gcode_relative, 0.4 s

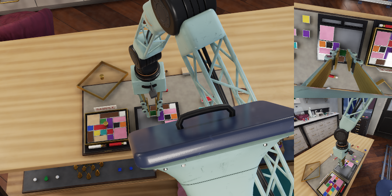R 715 309 857, 0 0 -100, 0 100 0, 25. Base. Camera -291 300 2301, 60 1 -80, -9 -99 -8

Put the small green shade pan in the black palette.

G91 G1 X4.6 Y-5.1 Z-3.0 A0.0 B0.0 C0.0 S21.1
